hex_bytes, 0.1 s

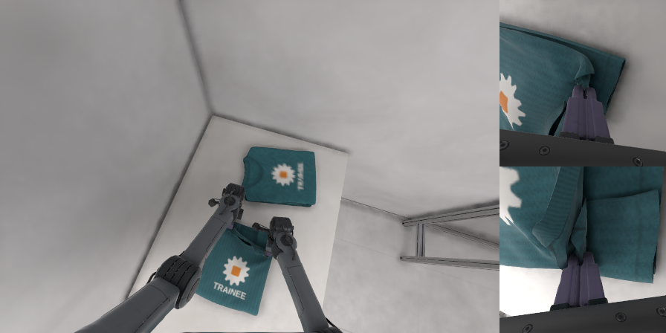R 83 971 -18, -14 90 -42, 28 44 85, 4. L -89 967 94, -15 86 -49, 26 51 82, 3. Base. Head 0 69. Camera 1005, 0 93 36, 100 0 0

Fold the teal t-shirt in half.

8028167F8800800800FFF80C8237FA7F780780AFFF800800800800800
